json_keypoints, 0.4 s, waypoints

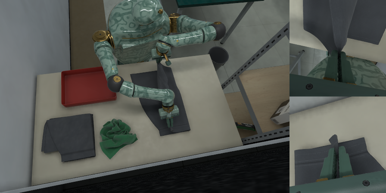R 708 -3 82, 64 -3 -77, -13 -99 -8, 7. L 319 59 198, -13 2 -99, -17 -99 0, 4. Base. Camera 858 -291 1136, -33 18 -93, 35 94 6
{"right": {"points": [630.9, 0.3, 174.3, 709.9, 10.1, 83.5, 706.3, -16.4, 81.5]}, "left": {"points": [335.3, 56.3, 317.1, 317.3, 47.7, 198.2, 321.2, 71.0, 198.3]}, "base": [0.0, 0.0, 0.000]}

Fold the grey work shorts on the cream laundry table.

{"right": {"points": [628.3, -20.0, 151.9, 708.0, -2.2, 63.1, 705.4, -26.1, 59.3]}, "left": {"points": [336.4, 32.3, 293.7, 312.8, 25.6, 175.8, 316.1, 45.3, 175.7]}, "base": [-0.2, -0.9, 0.000]}
